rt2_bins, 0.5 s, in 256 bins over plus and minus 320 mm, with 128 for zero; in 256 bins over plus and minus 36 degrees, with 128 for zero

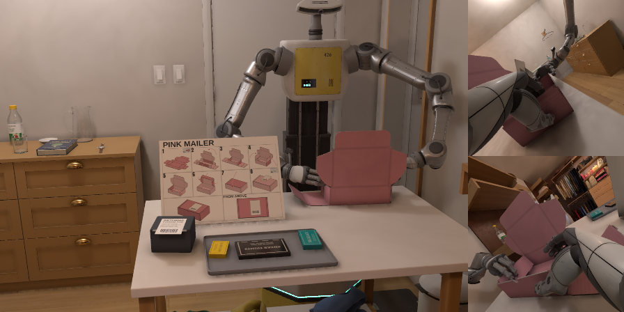R 563 -58 69, 15 96 -24, 97 -9 22, 69, tips 12 8 134, 25 93 135, 6 93 136, -10 94 131. L 593 149 44, -4 -47 -88, 9 88 -47, 23, tips 16 -33 133, 26 -72 136, 7 -71 135, -11 -46 61. Base. Camera 2359 -527 633, -97 6 -25, 6 100 -2

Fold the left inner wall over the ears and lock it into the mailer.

0 128 128 128 128 128 128 48 128 126 128 128 130 128 128 130 128 128 131 128 128 128 128 128 128 128 190 128 129 128 128 127 128 128 127 128 128 129 133 128 128 128
